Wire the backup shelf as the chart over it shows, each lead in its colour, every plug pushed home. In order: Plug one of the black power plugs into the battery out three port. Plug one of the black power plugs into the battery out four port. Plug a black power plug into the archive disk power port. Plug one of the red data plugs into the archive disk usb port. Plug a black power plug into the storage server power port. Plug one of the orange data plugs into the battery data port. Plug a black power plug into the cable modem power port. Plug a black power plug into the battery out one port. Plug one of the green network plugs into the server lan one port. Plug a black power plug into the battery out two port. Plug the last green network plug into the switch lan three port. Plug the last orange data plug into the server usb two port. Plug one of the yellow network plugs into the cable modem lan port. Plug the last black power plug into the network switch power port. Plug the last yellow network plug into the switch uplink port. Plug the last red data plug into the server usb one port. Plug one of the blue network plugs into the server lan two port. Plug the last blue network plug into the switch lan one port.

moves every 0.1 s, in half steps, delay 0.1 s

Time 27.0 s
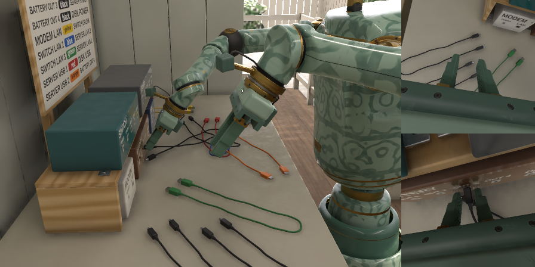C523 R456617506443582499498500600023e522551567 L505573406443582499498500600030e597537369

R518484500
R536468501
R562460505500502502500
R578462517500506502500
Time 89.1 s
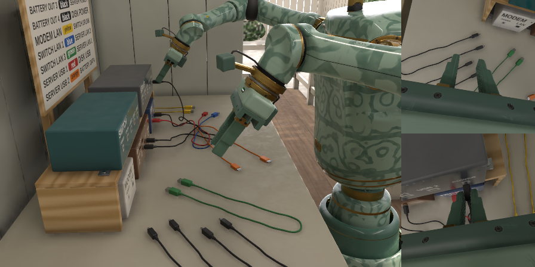C523 R458585577444583499500501600011e545527620 L505573406443582499498500600030e597537370

R494494492
R496492490
R496492486
R494490484
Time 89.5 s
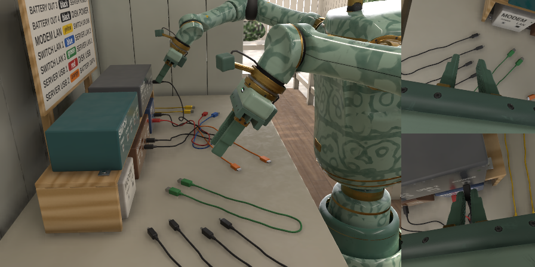C523 R457585577444583500501500600011e545527620 L505573406443582499499500600030e597537370

R496486484
R496488488
R494490492502494506500
R494490490506494506500
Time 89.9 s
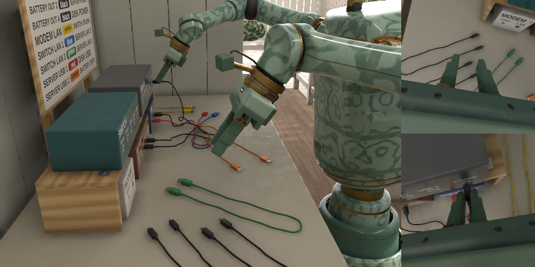C523 R457585577445583501500499600011e544526619 L505573406443582499498500600030e597537370

R494490492508496504500
R496492496506496504500
R494494498506496506500
R494494500
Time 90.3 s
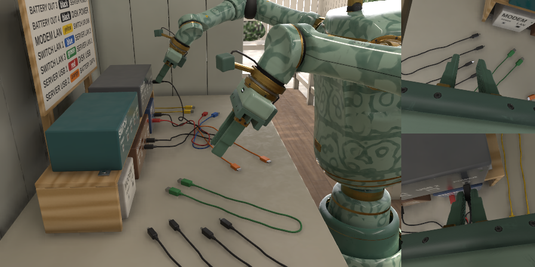C523 R457585577444583506499493600011e544525618 L505573406443582499498500600030e598537369

R494496500
R494496500500498504500
R494498502
hold
R494500502
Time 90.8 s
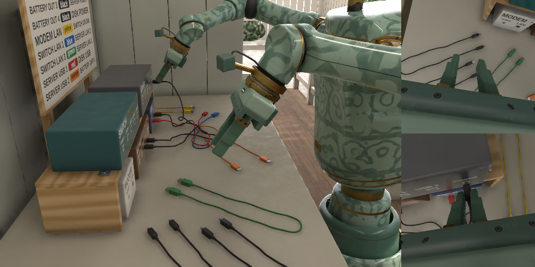C523 R457585577444583505498493600011e544526618 L505573406443582499498500600030e598537369

R496498502
R494496502
R494494502
hold
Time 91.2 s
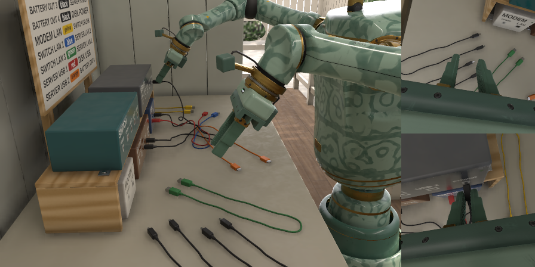C523 R457585577444583505498493600011e544526618 L505573406443582499498500600030e598537369

R496492502
R494488504
hold
R494486504
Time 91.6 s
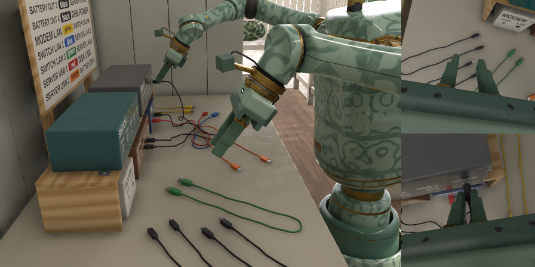C523 R457585577445583505498493600011e544525618 L505573406443582499498500600030e598537369

R496490504
R494494502
R494496502498502506500
R494496500496502504500
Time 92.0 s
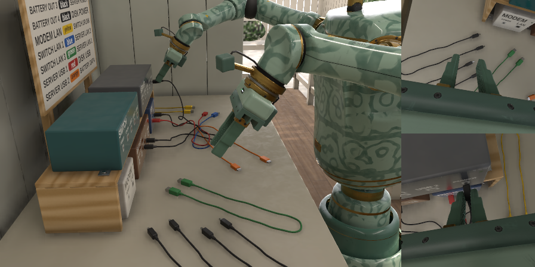C523 R457585577444583504498494600011e544526618 L505573406443582499498500600030e598537369

R494498500496500504500
hold
R496494504
R494492504
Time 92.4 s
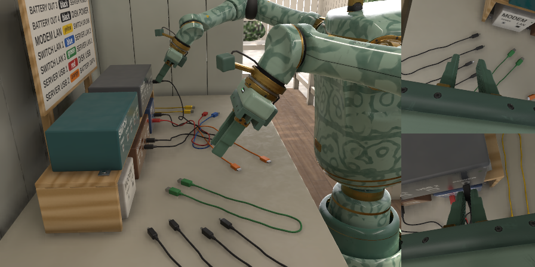C523 R457585577444583503498495600011e545526619 L505573406443582499498500600030e597537369

R494492506
R494490506
R494488510
R494488512
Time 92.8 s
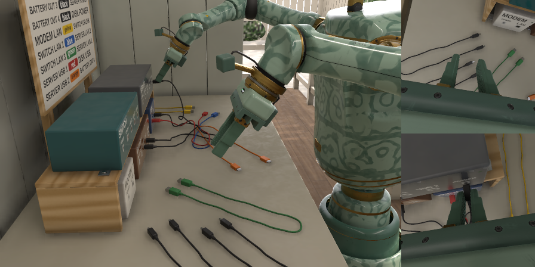C523 R457585577445583502498496600011e545526619 L505573406443582499498500600030e598537369

R494488512
R494490510500504506500
R494492508496504506500
R494494504494504504500
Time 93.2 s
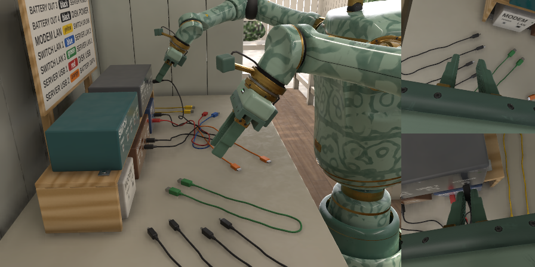C523 R457585577444583501497497600011e545527620 L505573406443582499498500600030e598537369

R494498500494502504500
R494500498494502504500
R494500496494502504500
R496502496494502502500
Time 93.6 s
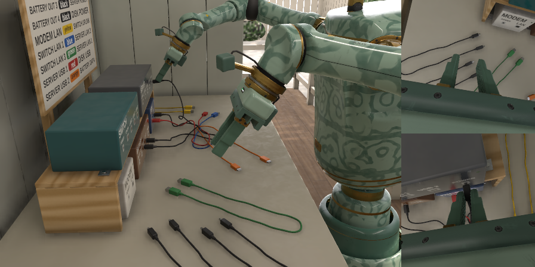C523 R457585577444583498499502600011e546528621 L505573406443582499499500600030e597537370

R496502496496500502500
hold
R494500498500498502500
R494502498
R494504498
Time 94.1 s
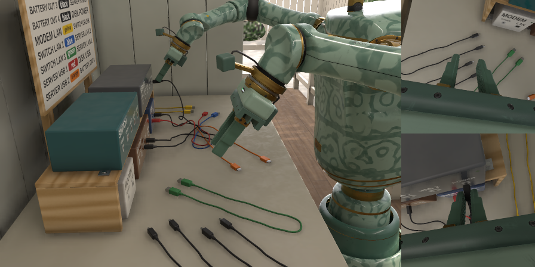C523 R457585577443582497499503600011e546528621 L505573406443582499498500600030e597537370

R496504500
hold
hold
hold
R490502500
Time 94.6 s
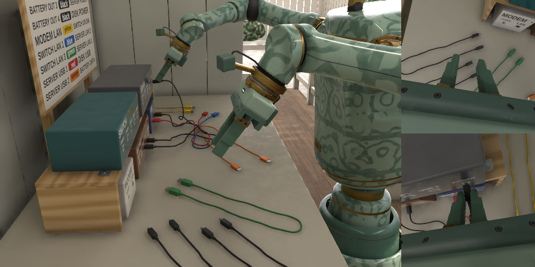C523 R457585577443582496499504600011e546528621 L505573406443582499498500600030e598537369

R486502500
R484502500
R482502502
hold
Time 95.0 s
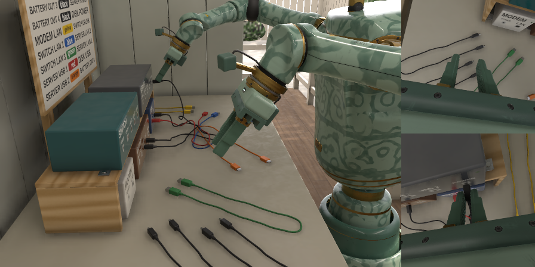C523 R457585577444583496499504600011e546528621 L505573406443582499498500600030e597537369

hold
R482502502
R482500502
R480500502
R478500502
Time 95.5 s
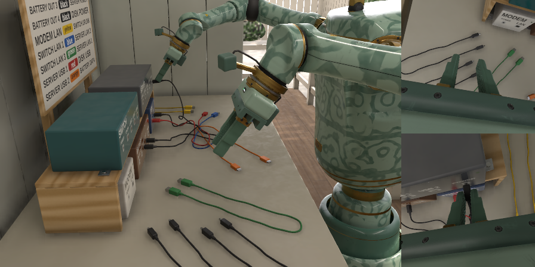C523 R457585577445583496499504600011e545528621 L505573406443582499498500600030e598537369

hold
hold
R496500502
R512500502
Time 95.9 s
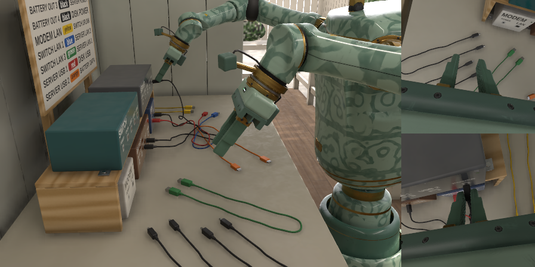C523 R457585577444583496499504600011e546528621 L505573406443582499498500600030e598537369

R522500500
R528500496502500502500
R532506491504500502500
R530510487506500504500
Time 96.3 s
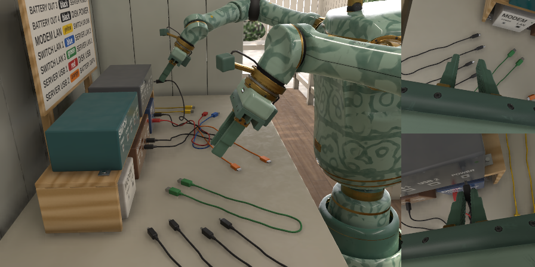C523 R463586576441581498499502600011e548528624 L505573406443582499498500600030e598537369

R520508492506500504500
hold
hold
hold
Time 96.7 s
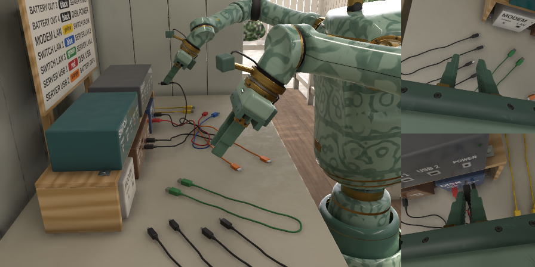C523 R465586575440580500499499600011e549528624 L505573406443582499498500600030e598537369

R488496504498500508500
R474494510498500514500
R472494510500500512500
R478496504500500506500
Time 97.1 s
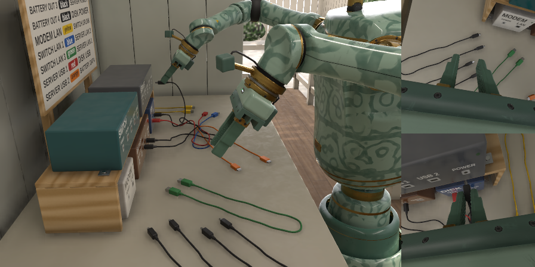C523 R460586577435576499499500600011e549529625 L505573406443582499498500600030e598537369

hold
R498500500
hold
hold
R500498500
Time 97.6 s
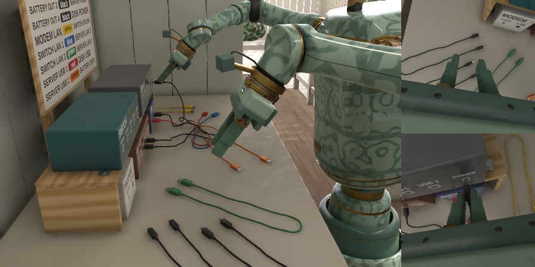C523 R459586577435576499499500600011e548530624 L505573406443582499498500600030e598537369

R498498500
R494498500
R492498500
R502500500500500500500
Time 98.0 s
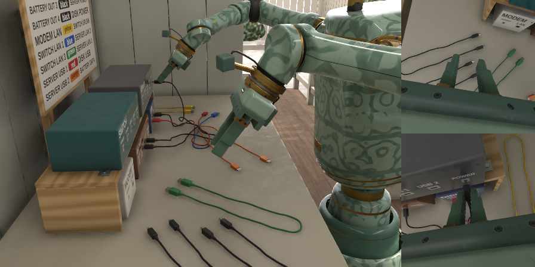C523 R458585577435576499499500600011e548529624 L505573406443582499498500600030e597537369

R504500498
hold
hold
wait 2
R498498498498498500500
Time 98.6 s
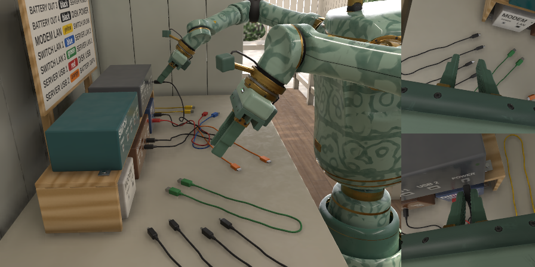C523 R459585577435576500499500600011e548529624 L505573406443582499498500600030e597537369

R496496498
R492496498500498502500
R488498498500498502500
R488496498
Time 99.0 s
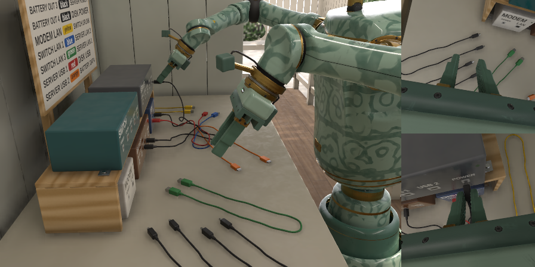C523 R458585577435576499499500600011e548529623 L505573406443582499498500600030e597537369

hold
hold
hold
R486498498500498504500
R478500498500498506500
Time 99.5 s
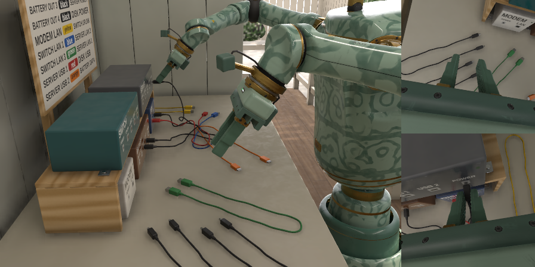C523 R458585577435576499498500600011e547530623 L505573406443582499498500600030e597537369

R476500498500500508500
R476500498500500508500
hold
hold
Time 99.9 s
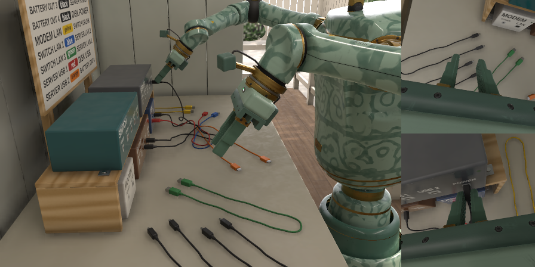C523 R456585577434575499499500600011e547530623 L505573406443582499498500600030e597537370

hold
R492498498
R500498498500498506512
R500498498
R502500498
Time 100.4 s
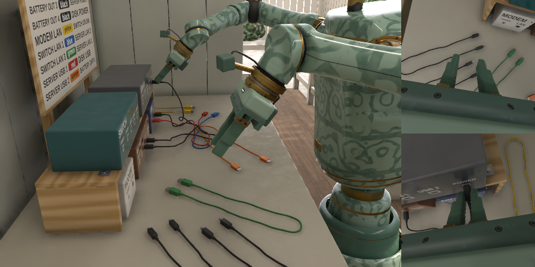C523 R456585576433574499498500600023e547530623 L504573406443582499498500600030e598537369

hold
R506496502
R520480502
R544464499498500496500
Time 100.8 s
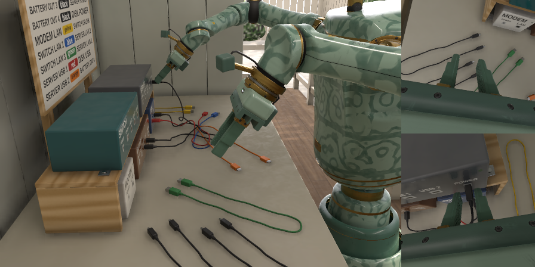C523 R457585577432574498498500600023e549530624 L504573406443582499498500600030e598537369

R578454483492500484500
R603456464484498474500
R599466424465498467500
R588478389447500465500
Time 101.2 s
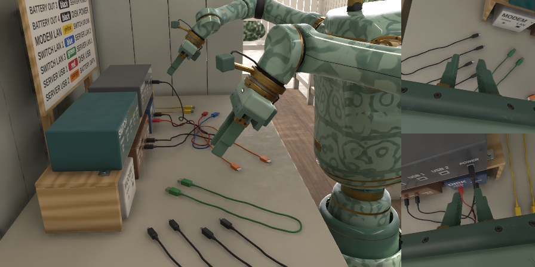C523 R476575568444582487498514599023e555526629 L505573406443582499498500600030e598537369

R582480373439502461500
R584474371435504457503e486516494
R586466373435506451500e482514490
R588456375435508445500
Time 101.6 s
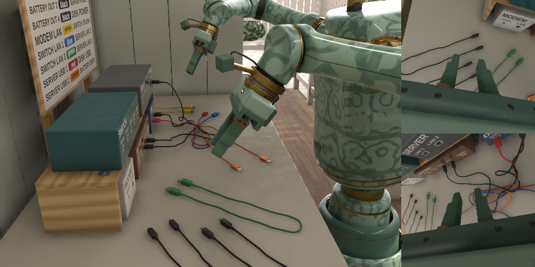C523 R491571545464582455509551586026e553528627 L505573406443582499498500600030e597537369

R588444377435510439500
R586434383435512433500
R578424395437514427500
R567418407441514423500e474526482
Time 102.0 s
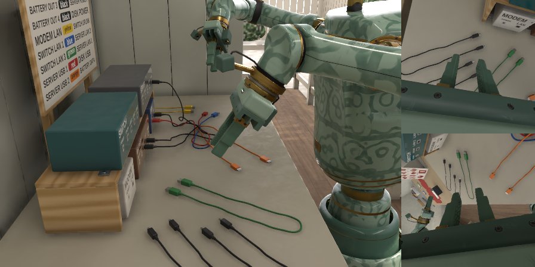C523 R508559520491564423544572554026e547534624 L505573406443582499498500600030e598537369

R555414417445516417500
R543412425449518413500
R529416436455516409500
R513422446461516407500
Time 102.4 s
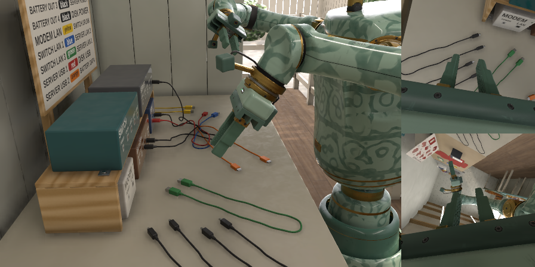C523 R518540501509526404590540519026e542539620 L505573406443582499498500600030e598537369

R497432452468518403500
R481446454472522402500
R449476455479532414500
R417510457491546430503
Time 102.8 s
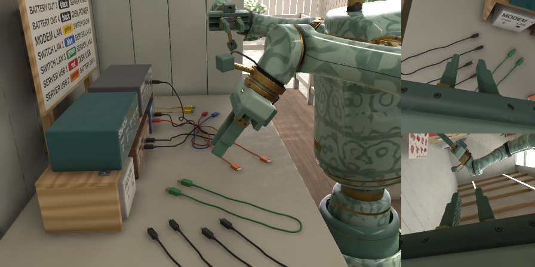C523 R516529493504503400599483504026e537540614 L505573406443582499498500600030e597537369

R387542466503562454500
R370564480510572470500e501378446
R388576494513566460500e501392438
R422586501509552442500
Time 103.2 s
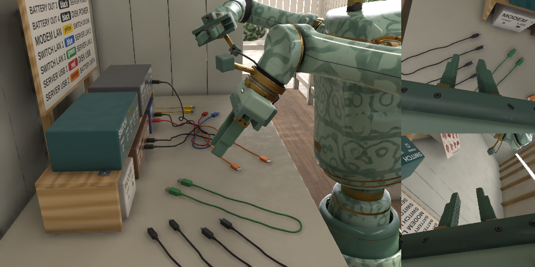C523 R490541487460512409577451459029e536520604 L505573406443582499498500600030e598537369

R458592499505538428500
R484594498503530422500
R502592496503526424500
R512588496503524430500
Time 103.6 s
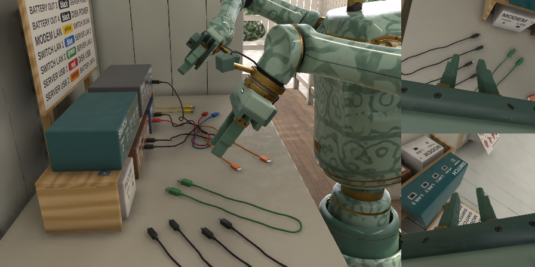C523 R485558487453534419537424446029e535512593 L505573406443582499498500600030e597537369

R522586498505522432500
R528584500509520434500
R534578501511518438500
R540574501511518440500
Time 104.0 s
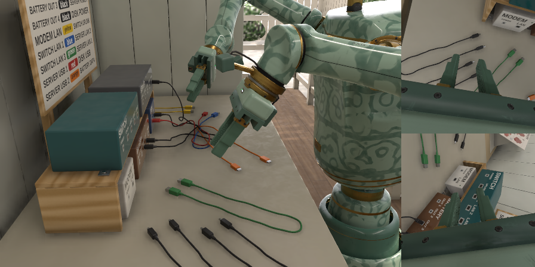C523 R489576486463557427489419442029e535505580 L505573406443582499498500600030e597537369

R544570503511518440500
R548566505513516442500
R550560503513514446500e515482414
R550552503515514448503e503502440
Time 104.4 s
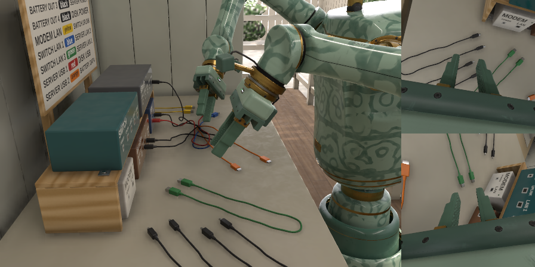C523 R498590486483574435450436441029e538499563 L505573406443582499498500600030e597537369

R550548505515512450500e493514466
R550544507515512452500e486522478
R550538505515512452500e484526482
R548534503515512454500e484528484
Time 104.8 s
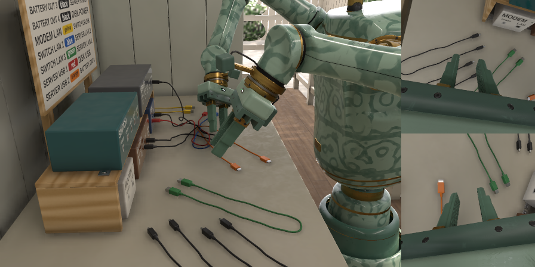C523 R509601487505582443427464442032e536504558 L505573406443582499498500600030e597537369

R546532501513514454500e482532488
R542534501513514456500e478540490
R530542498509508468500e476546492
R516546498504504482500e478546492
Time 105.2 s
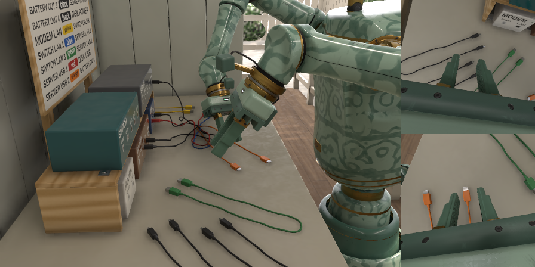C523 R518608487527581448415495448032e531512555 L505573406443582499498500600030e597537369

R508530500e486530498
R502510500
R500500500500500500500
hold
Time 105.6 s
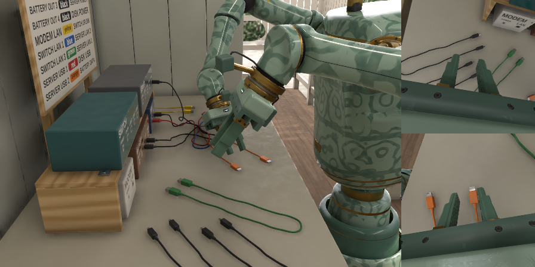C523 R519614487530580449414500449032e530516555 L504573406443582499498500600030e597537369

hold
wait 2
R502498502
hold
hold
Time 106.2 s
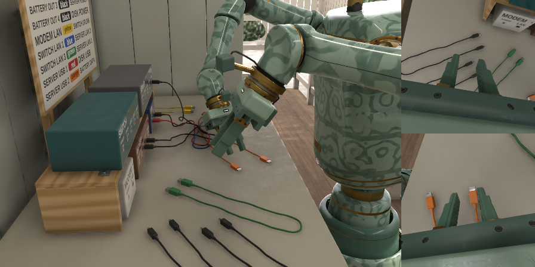C523 R519614487531580449414500449032e530515555 L505573406443582499498500600030e597537369

hold
R496518498502502502500
R492536498504504504500e488528498
R492542498
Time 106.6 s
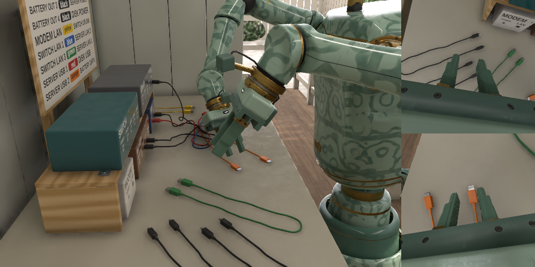C523 R519618486529581450413500450032e528518554 L505573406443582499498500600030e597537369

R494538498
R498528500
R500518500
R500512500
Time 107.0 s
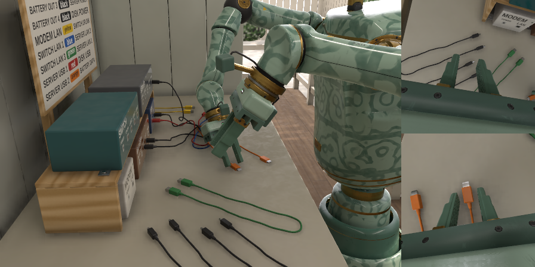C523 R518624486529582450413500450032e527524554 L504573406443582499498500600030e597537369

R502512500
hold
hold
R502506500502500500468
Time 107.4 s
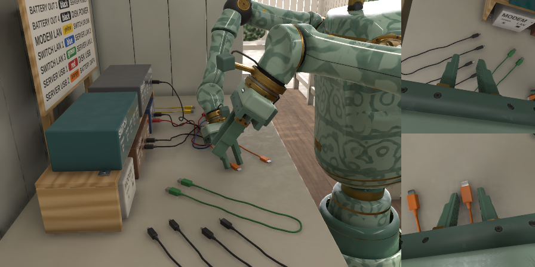C523 R518625486528582450413499450032e526525554 L505573406443582499498500600030e597537369

hold
hold
hold
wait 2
R504476502e502486512
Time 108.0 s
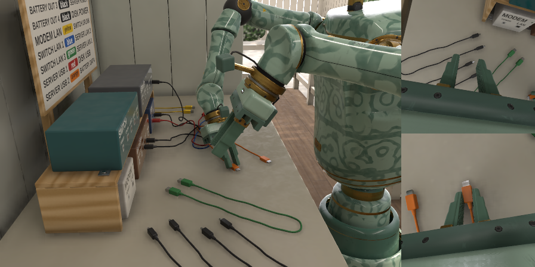C523 R517625486528582450413499451016e526524554 L505573406443582499498500600030e597537369

R500448504502504498500
R496432514500522500500
R498436526500540500500
R495456536500554500500
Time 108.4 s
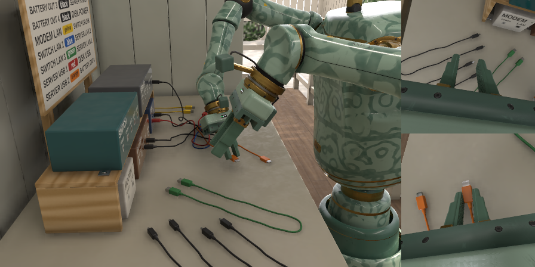C523 R517615488522582447408499460016e530514560 L504573406443582499498500600030e597538369

R493476542500560498500
R491486544500562498500
R489486546502564500500
R483488546502564500500
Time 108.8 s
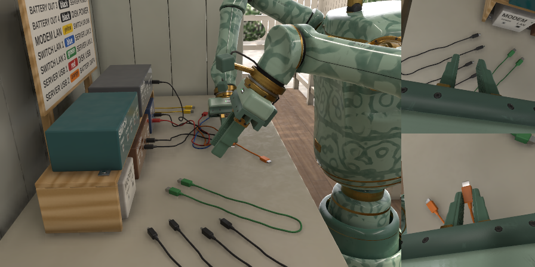C523 R515609497498582442400500503016e533507571 L504573406443582499498500600030e597538369

R477490546502564500500
R467494545500564500500
R459496547500562500500
R449498547500562500500
